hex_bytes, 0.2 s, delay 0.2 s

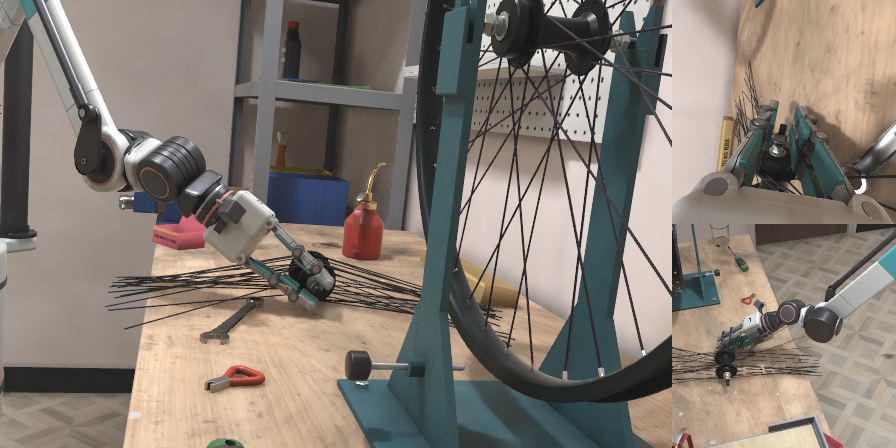R -10 237 953, 83 55 -10, -56 83 -7, 23. Camera 275, 1 15 99, 100 -10 0

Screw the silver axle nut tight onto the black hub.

8047FF7F68237FE815FF9
